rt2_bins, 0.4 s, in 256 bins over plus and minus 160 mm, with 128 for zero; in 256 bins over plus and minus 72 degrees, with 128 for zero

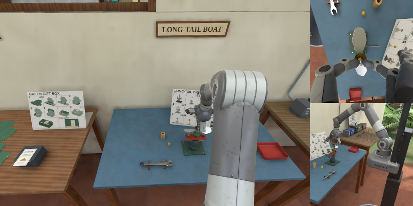R 649 -141 231, 8 -1 -100, 99 -7 8, 10, tips 0 -19 158, 30 108 169, 0 14 160, -30 109 169. Base. Camera 25 154 927, 78 -2 -63, -3 -100 0

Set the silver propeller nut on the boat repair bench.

0 128 129 128 128 128 207 255 128 129 127 128 123 130 128 126 127 128 123 131 128 128 128
